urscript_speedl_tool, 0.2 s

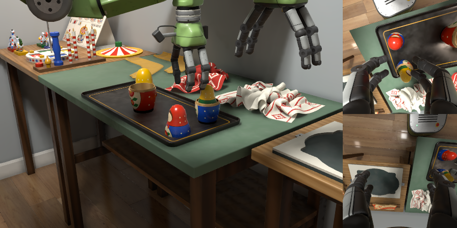R 196 164 732, 0 100 0, -68 0 73, 126, tips 18 -74 147, 18 74 147, -18 74 147, -18 -74 147. L 38 271 928, 1 100 0, -36 0 93, 52, tips 19 34 146, 18 -34 147, -18 -34 147, -18 34 147. Camera 399, -1 36 93, 100 3 0

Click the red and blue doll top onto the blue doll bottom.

speedl(in_tool([0.000, 0.000, 0.000, 0.00, 0.00, 0.00]), a=5) # right
rq_move(0) # right
set_thumb([0.000, 0.000, 0.000]) # right
set_index([0.000, 0.000, 0.000]) # right
set_middle([0.000, 0.000, 0.000]) # right
set_ring([0.000, 0.000, 0.000]) # right
speedl(in_tool([0.119, -0.050, 0.006, 0.01, 0.00, 0.75]), a=5) # left
rq_move(149) # left
set_thumb([0.000, 0.000, 0.000]) # left
set_index([0.000, 0.000, 0.000]) # left
set_middle([0.000, 0.000, 0.000]) # left
set_ring([0.000, 0.000, 0.000]) # left
